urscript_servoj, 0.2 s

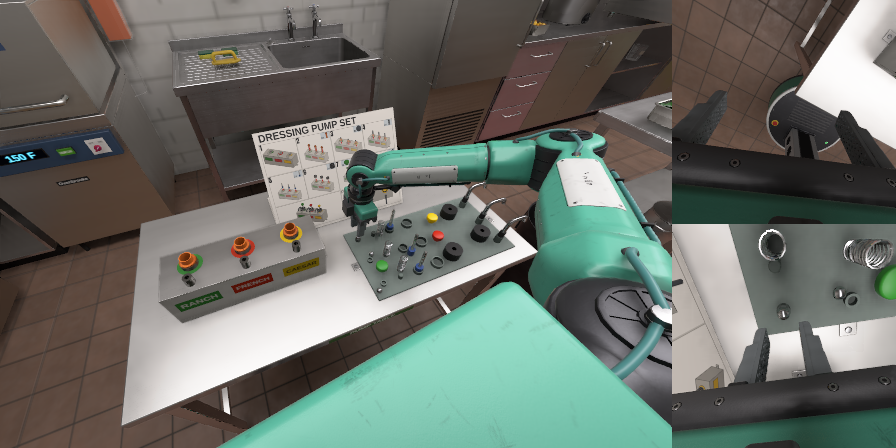R joints 76 58 -95 105 -102 75 -37, 547 -324 61, 0 0 -100, -100 8 0, 30. L joints 94 78 -84 122 96 -98 60, 449 391 276, 0 0 -100, 26 -97 0, 110. Torso joints 670. Base. Head -27 48. Camera 124 -36 651, 59 -30 -75, -46 -89 0
servoj([1.3289, 1.0147, -1.6571, 1.8288, -1.7772, 1.3168, -0.6461]) # right
rq_move(184) # right
servoj([1.6484, 1.3589, -1.4695, 2.1371, 1.6812, -1.7113, 1.0485]) # left
rq_move(0) # left
set_torso([0.670])
set_base([0.000, 0.000, 0.0000])
set_head([-0.4742, 0.8430])

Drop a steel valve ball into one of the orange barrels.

servoj([1.3206, 1.0232, -1.6593, 1.8240, -1.7832, 1.3077, -0.6568]) # right
set_base([0.000, 0.000, 0.0001])
set_head([-0.4723, 0.8430])
